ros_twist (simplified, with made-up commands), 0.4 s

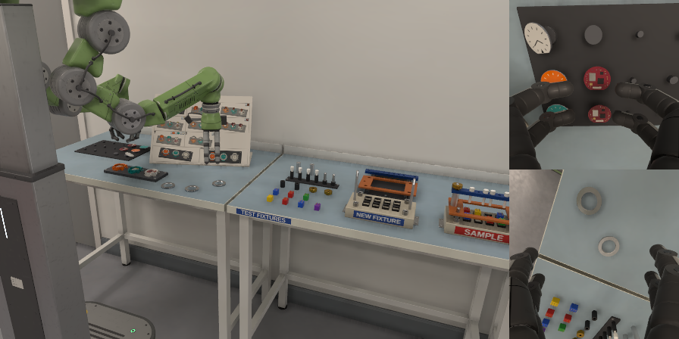R 373 -367 135, 0 0 -100, 89 46 0, 126, tips 18 -74 147, 18 74 147, -18 74 147, -18 -74 147. L 584 185 50, -1 0 -100, 4 100 0, 43, tips 18 29 131, 18 -30 131, -18 -29 131, -18 29 130. Base. Camera -878 -1041 612, 87 35 -36, 38 -92 1

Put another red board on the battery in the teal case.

right_twist: {linear: {x: -0.001, y: 0.001, z: 0.001}, angular: {x: 0.00, y: 0.00, z: 0.00}}
right_gripper: {position: 0.126}
right_thumb: {thumb_x: 0.000, thumb_y: 0.000, thumb_z: 0.000}
right_index: {index_x: 0.000, index_y: 0.000, index_z: 0.000}
right_middle: {middle_x: 0.000, middle_y: 0.000, middle_z: 0.000}
right_ring: {ring_x: 0.000, ring_y: 0.000, ring_z: 0.000}
left_twist: {linear: {x: 0.009, y: 0.012, z: -0.035}, angular: {x: 0.00, y: 0.00, z: 0.01}}
left_gripper: {position: 0.043}
left_thumb: {thumb_x: 0.000, thumb_y: 0.000, thumb_z: 0.000}
left_index: {index_x: 0.000, index_y: 0.000, index_z: 0.000}
left_middle: {middle_x: 0.000, middle_y: 0.000, middle_z: 0.000}
left_ring: {ring_x: 0.000, ring_y: 0.000, ring_z: 0.000}
cmd_vel: {linear: {x: 0.000, y: 0.000}, angular: {z: 0.000}}
